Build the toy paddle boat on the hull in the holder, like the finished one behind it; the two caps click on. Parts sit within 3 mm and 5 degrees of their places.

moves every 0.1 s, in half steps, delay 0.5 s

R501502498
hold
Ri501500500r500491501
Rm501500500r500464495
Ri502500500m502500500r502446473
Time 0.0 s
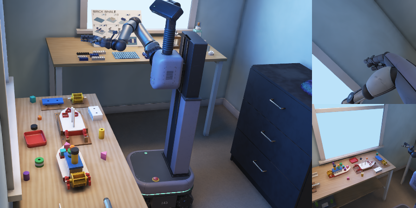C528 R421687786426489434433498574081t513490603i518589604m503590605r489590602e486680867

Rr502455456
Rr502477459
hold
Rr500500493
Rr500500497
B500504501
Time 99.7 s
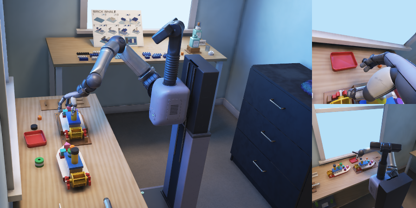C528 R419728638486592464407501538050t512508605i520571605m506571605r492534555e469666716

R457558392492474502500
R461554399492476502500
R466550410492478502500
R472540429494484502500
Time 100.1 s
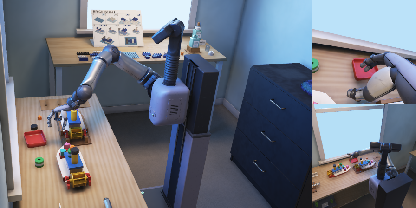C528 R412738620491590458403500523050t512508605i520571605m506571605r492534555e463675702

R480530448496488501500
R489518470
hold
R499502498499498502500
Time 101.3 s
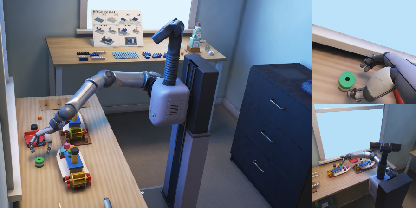C528 R401752593499588452400500501050t512508605i520571605m506571605r492534555e460699680

R501532483i500495500m500495500
R503522489t500504500i500495500m500495500
Rt500504500i500495500m500495500
Rt500504500i500495500m500495500
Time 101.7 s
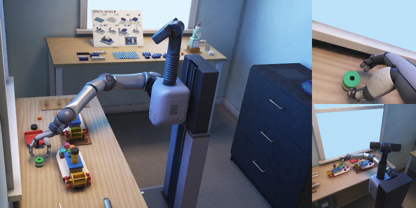C528 R401756590500588452400501501049t512509605i520570605m506570605r492534555e461703677

Rt500504500i500495500m500495500
Rt500499500i500495500m499500500
Rt500503500i500499500m499499500
Rt501510498i499497499m499496499r500500499
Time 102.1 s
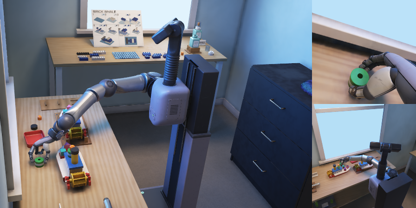C528 R401761588500588452400501501038t512514605i520564605m506564605r492534555e463708672

Rt501518496i499495498m500492497r500500497
Rt501516497i499494499m500493498
Rt501515497i499492499m500492498
R501488504t501515497m500491498r500500498
R503466511r500500498
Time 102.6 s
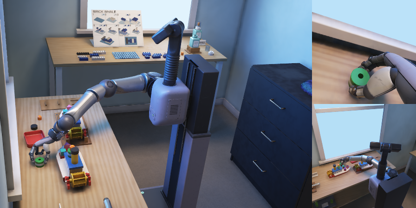C528 R401761588500588452400501502034t512514605i520559606m505562605r492534555e463708672

R509440529498504501500t501516496i499492498r500500498
R515418550501506502500t501517496r500500498
R519404569501508502500m500491497r500500498
R523396581500510500500i499492498r500500498
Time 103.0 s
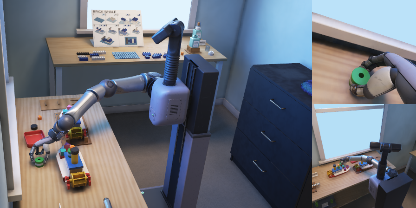C528 R401761588500588452400501502031t513517604i520560605m505561605r492534552e463708672

R526396586500510500500
R527396590500512500500
R529404594500512500500r500501499
R530414604500512500500
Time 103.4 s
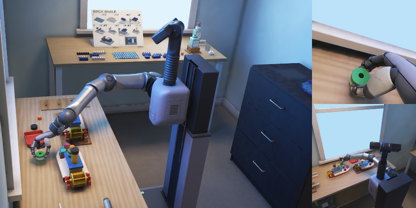C528 R402754591499587452400500503031t513517604i520559605m505561605r492534550e461700678

R532432613502514499500
R535452623502514499500
R537468629502516499500r500501499
R536482631502516499500
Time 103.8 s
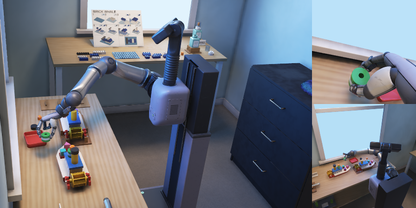C528 R405736605495587452400499509030t513517604i520559605m505561605r492534548e460683693

R536488633502516499500
R536492633502516499500
R536496631502516499500
R534500626502516501500
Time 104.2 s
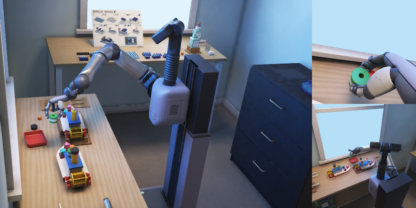C528 R410723623491587452401499517030t513517604i520559605m505561605r492535548e464672710

R530512606502514499500
R522530579502512499500
R515544550
R508550525
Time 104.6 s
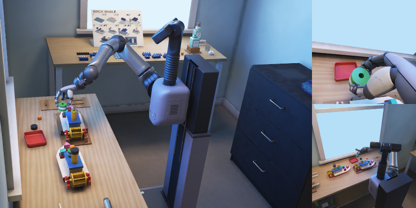C528 R416720645486587453403499526030t513517604i520559605m505561605r492536547e470668730

R503542511
hold
hold
hold
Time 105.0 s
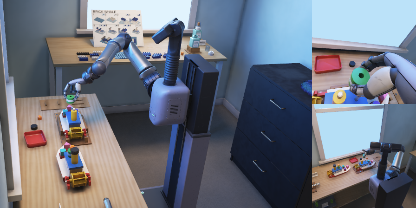C528 R421721664482587455406498534030t513517604i520559605m505561605r492536547e476671746

R501504498
hold
hold
R501506498502500501500
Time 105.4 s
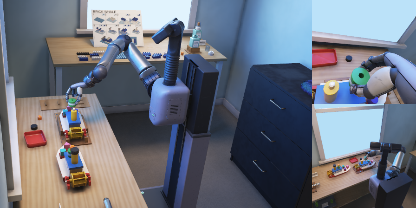C528 R421728668482588456406498535030t513517604i520559605m505561605r492536547e476674749

R503510495504502501500
R503510495t500517496
R503508495
R501506498
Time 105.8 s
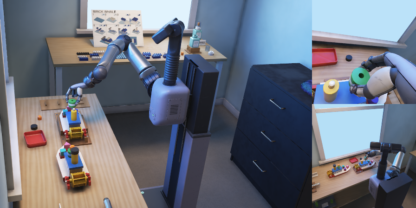C528 R421728668482588456406498535030t513517604i520559605m505561605r492536547e476674748

R502508499
R500508500
R499510498
R501510498
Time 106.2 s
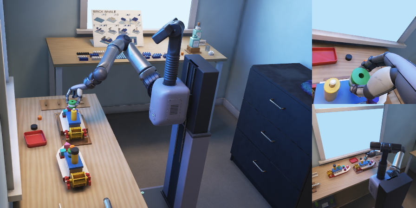C528 R422730667481589457407498536030t513517604i520559605m505561605r492536547e475673747

R501512498
hold
hold
hold
